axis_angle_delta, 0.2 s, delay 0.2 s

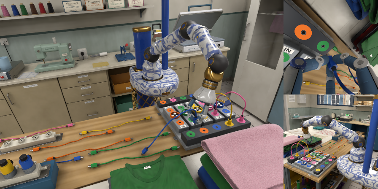R 654 -3 145, 11 -37 -92, 26 -89 38, 9, tips 0 -12 143, 11 6 143, -11 6 144. Base. Camera 1167 -363 612, -85 21 -48, 27 96 -7

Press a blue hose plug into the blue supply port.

position: 0.0 -0.1 0.0; gripper: 2.9; thumb: 0.0 2.4 -1.6; index: -3.8 -1.6 -3.5; middle: 3.8 -1.7 -3.7
base: -0.1 7.3 0.1
